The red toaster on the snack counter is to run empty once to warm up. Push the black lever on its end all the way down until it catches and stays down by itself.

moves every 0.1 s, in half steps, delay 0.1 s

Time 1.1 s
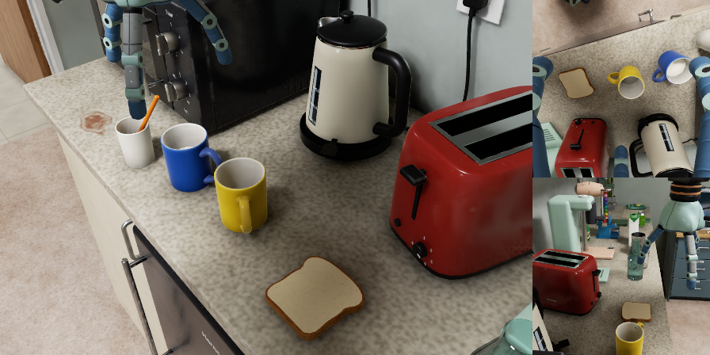C540 R465573392500600500513500599142t500418647i571541647m429541647e439514309

hold
Rt500508503i497498502m503498502
Rt500537510i482492507m517490507
Rt500569507i462482510m536479510
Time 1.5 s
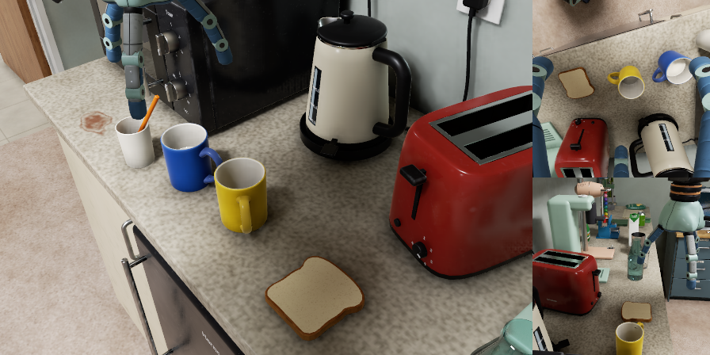C540 R465573392500600500513500599142t500423648i570540648m430540648e439514309

Rt500591489i451476507m547472507
Rt500579476i456478502m543475502
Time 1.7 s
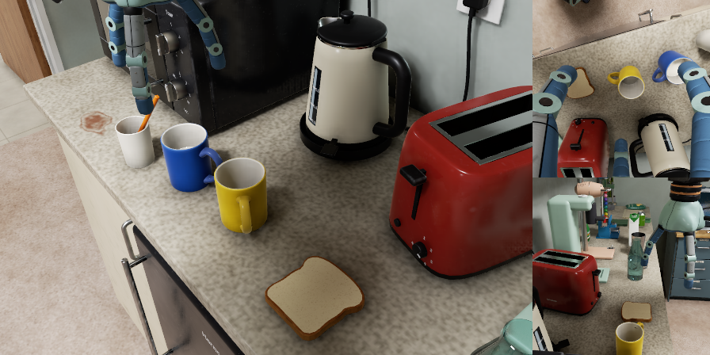C540 R465573392500600500512500599082t500467657i548530655m451528655e439514309

Rt500546478i473486499m526484499
Rt500518488i494497500m506496500
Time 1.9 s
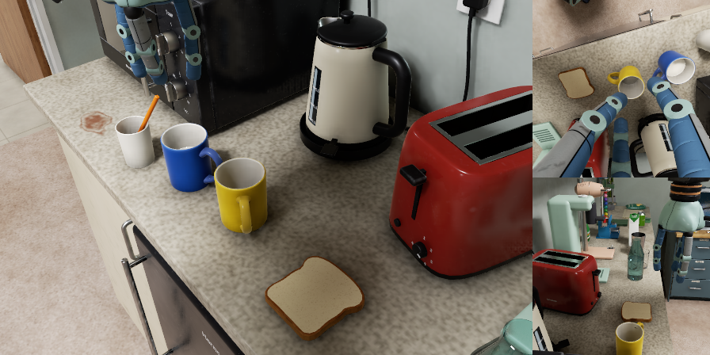C540 R465573392500600500512500599033t500520641i521517656m477513657e439514309

Rt500505496i498499499m502499499
Rt500495504i494495492m504498492
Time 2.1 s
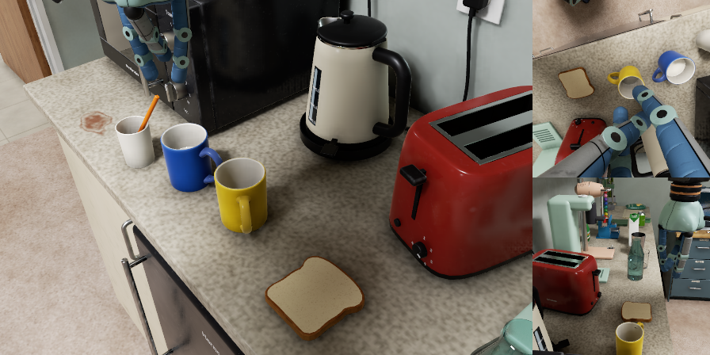C540 R465573392500600500512500599033t500529634i517515656m481510656e439514309

Rt500482510i495493473m507497474
Rt500473513i499495458m501500458
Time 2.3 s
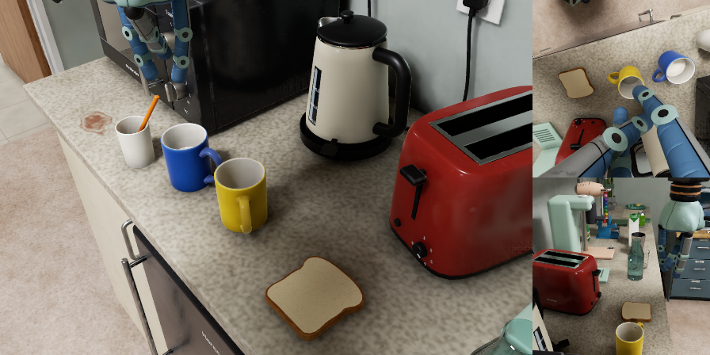C540 R465573392500600500512500599023t500527636i511511652m486507652e439514309

Rt500480508i508501462m495503462
hold
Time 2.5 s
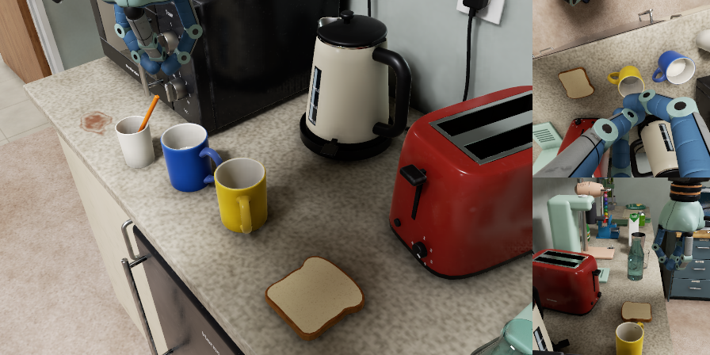C540 R465573392500600500512500599014t500520638i511505634m489505634e439514309

Rt500491503i503504492m498503490
Rt500494502i502502497m498502497
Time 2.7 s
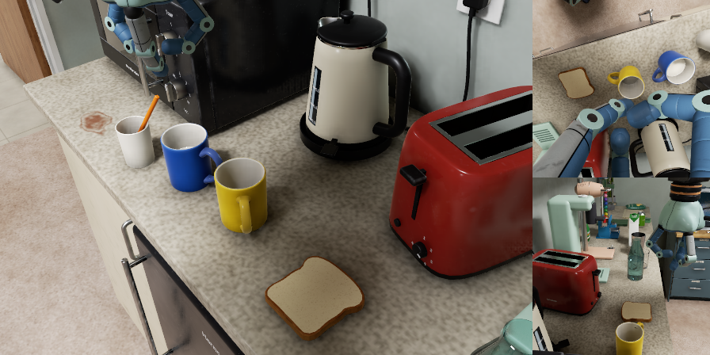C540 R465573392500600500512500599010t500504646i515508610m485508610e439514309

Rt500496501
R513502502499496498500
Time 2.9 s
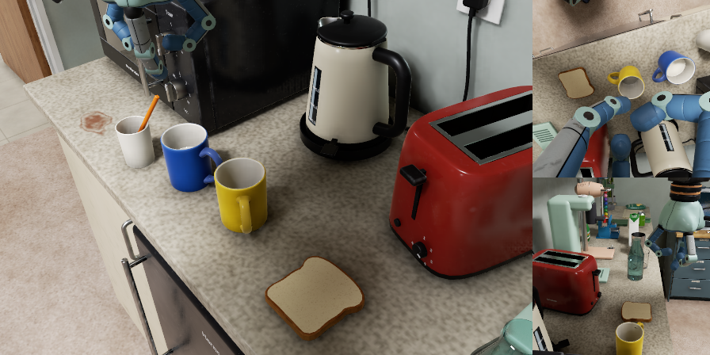C540 R465573392500600500512500599010t500501646i516509610m484509609e439514309

R533508506495490496500i500500499
R558514509492484491500
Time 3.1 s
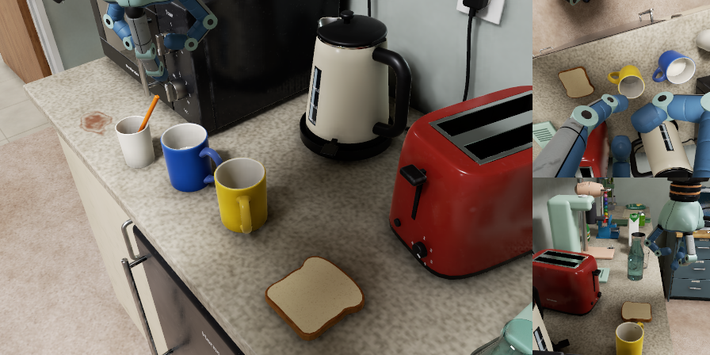C540 R467573392501600499510501599010t500500647i517510609m483510609e440515311

R579518510491478484500
R585520505492474482500
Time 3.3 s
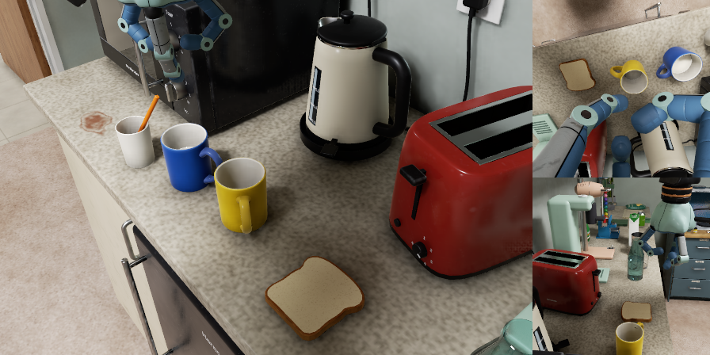C540 R474575393505600496503504600010t500500647i517510609m483510609e443517315

R583520501491472480500
R579520497493470479500
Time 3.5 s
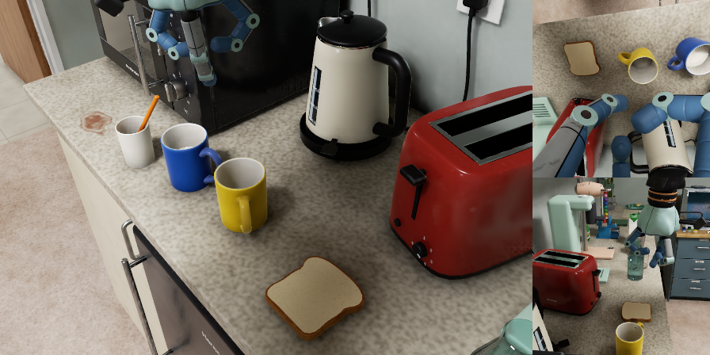C540 R484577394512599494493507600010t500500647i517510608m483510609e445519317

R575518494494472478500
R569518491494472478500
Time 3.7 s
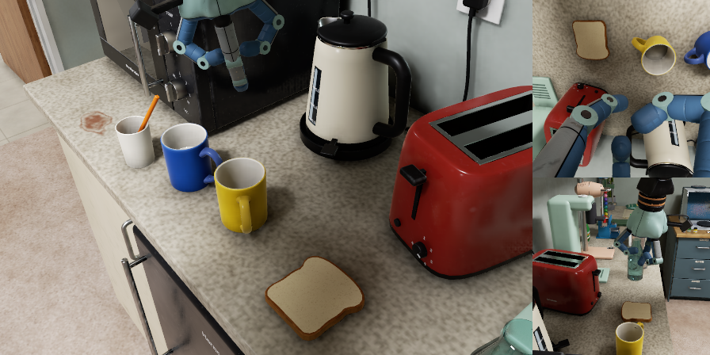C540 R493579393520598493483511598010t500500647i517510608m483510609e446520317

R566520490494472478500
R561520491496474477500
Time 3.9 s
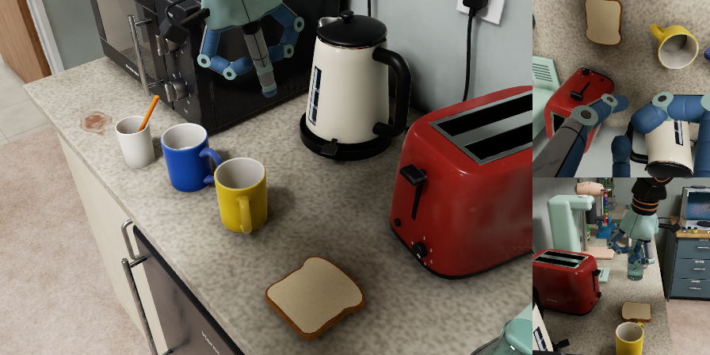C540 R500581392529596493474515595010t500500647i517510608m483510609e447520317

R559520490496472477500
R558520488497472479500
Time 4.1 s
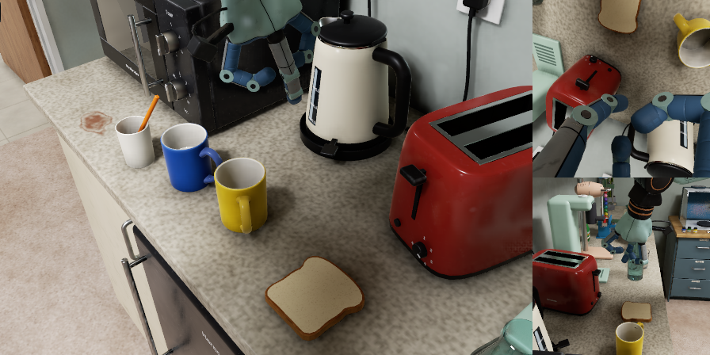C540 R507584391537593495465519592010t500500647i517510608m483510609e448519315

R557522486495472480500
R555526487495472480500
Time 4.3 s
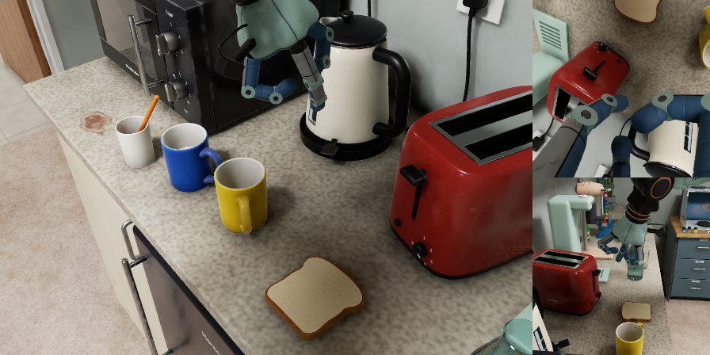C540 R513585390543590498459522589010t500500647i517510608m483510609e448519314

R553526488497472479500
R552526487497472479500
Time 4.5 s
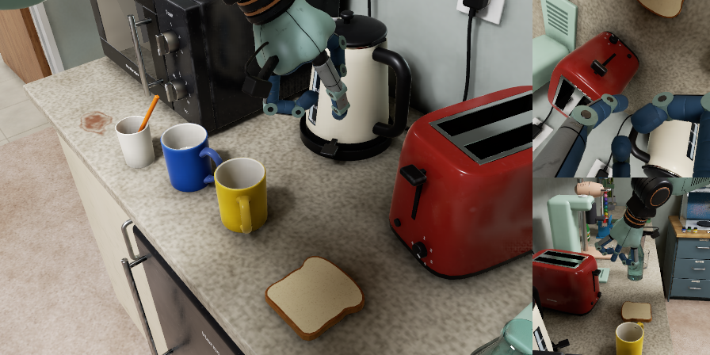C540 R520589389551586502450528582010t500500647i517510608m483510609e449518311

R549528486495472480500
R548528487496474481500
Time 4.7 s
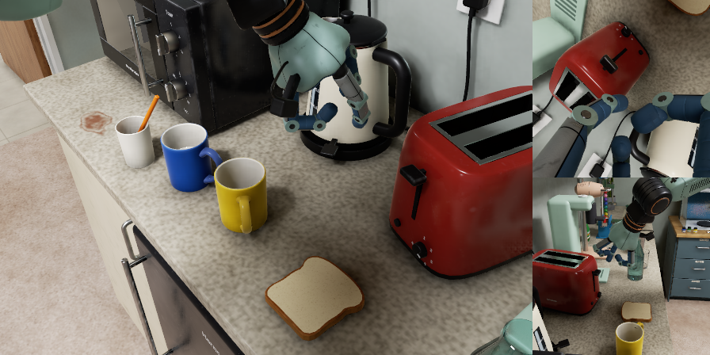C540 R526592387557582507444534576010t500500647i517510608m483510609e450518309

R542524490497478483500
R532518491498482488500
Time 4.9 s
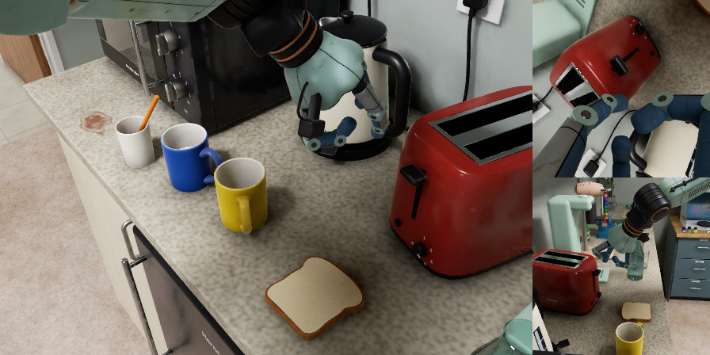C540 R532595386562578511439539569010t500500647i517510608m483510609e451517308

R519512494498488492500
R510506497500494496500
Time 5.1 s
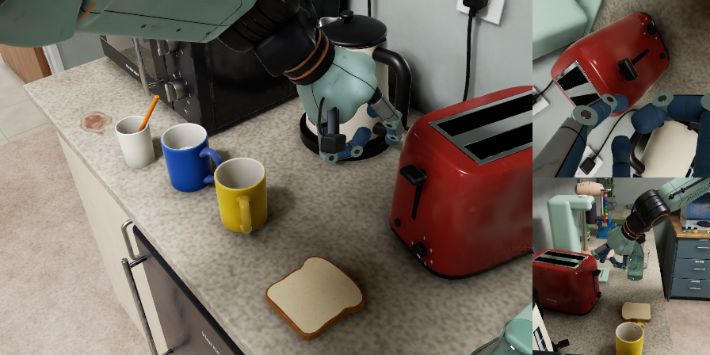C540 R535596385564575514437542565010t500500647i517510608m483510609e452517307

R503502498499498498500
R500500500
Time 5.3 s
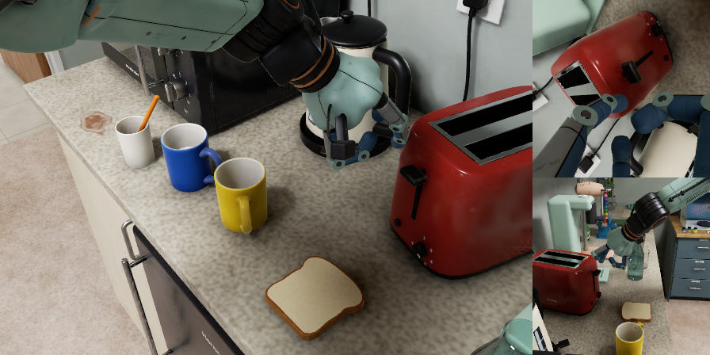C540 R536597385565575515436543564010t500500647i517510608m483510609e452517307

hold
hold
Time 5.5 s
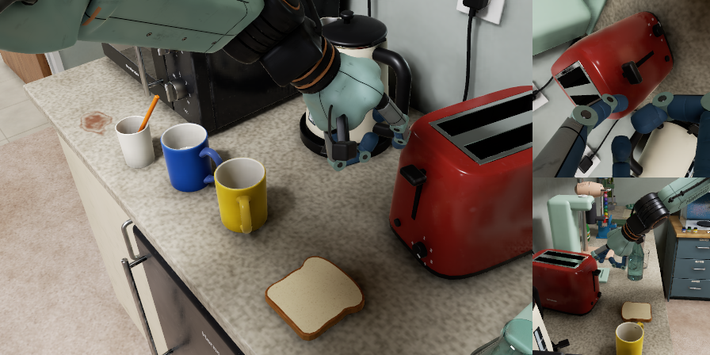C540 R536597385565575515436543564010t500500647i517510608m483510609e452517307

R511506499
R524514498
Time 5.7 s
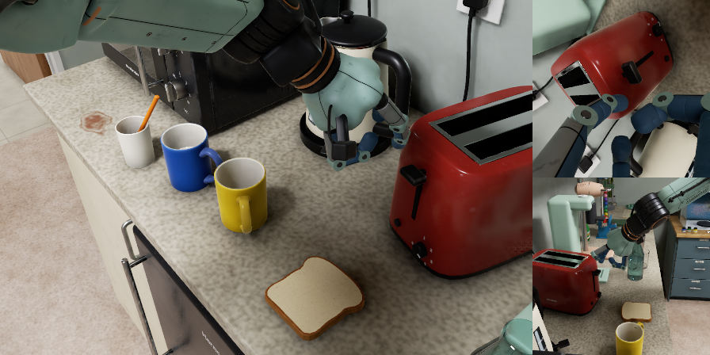C540 R536597385565575515436543564010t500500647i517510608m483510609e452518307

R529530498
R522546499
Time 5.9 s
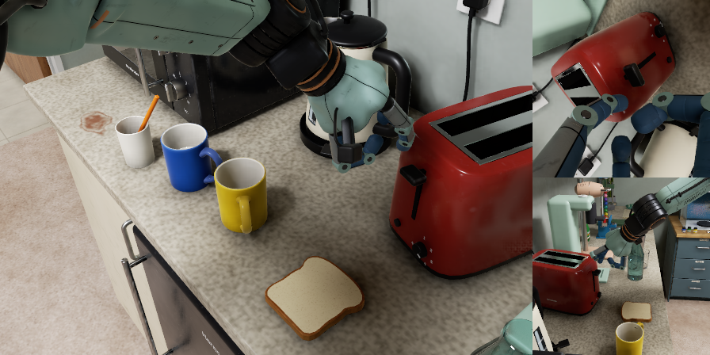C540 R539599385565575515436543564010t500500647i517510608m483510609e454519309

R512548500
R504546500
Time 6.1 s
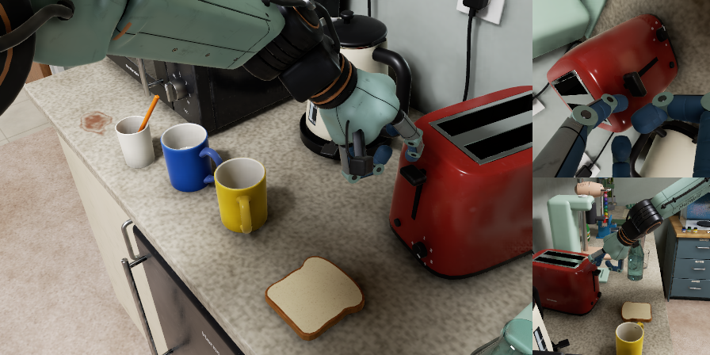C540 R541605385565575515436543564010t500500647i517510608m483510609e456521311

R502546499
R500550500
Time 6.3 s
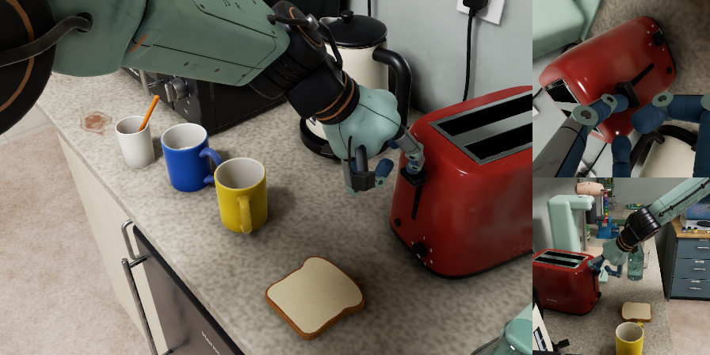C540 R541609384565575515436543564010t500500646i517510608m483510609e457522312

R500558500
R500558500
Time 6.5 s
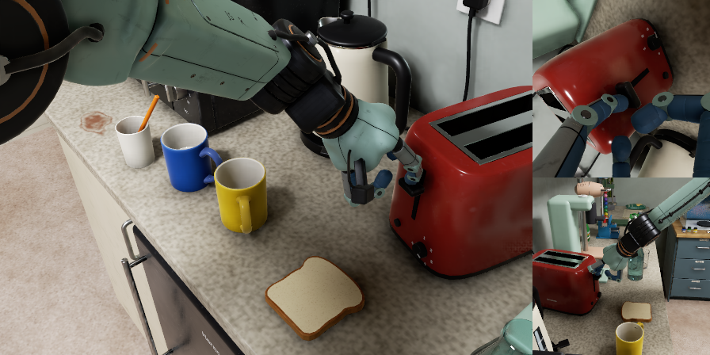C540 R541614384565574515436543564010t500500646i517510608m483510609e459524314

R500554500500500500500
R500546500
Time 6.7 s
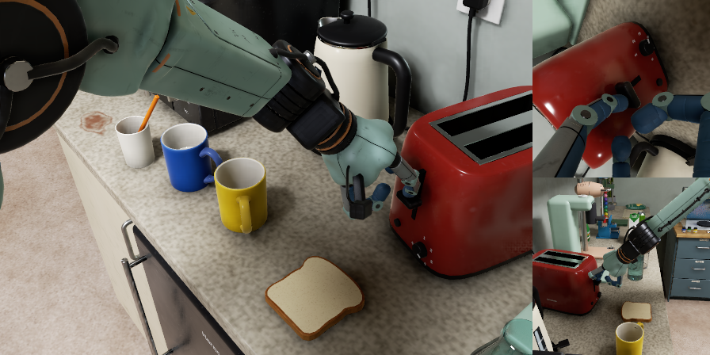C540 R541620384565574515436543564010t500500646i517510608m483510609e460525315

R500538500
R502526499
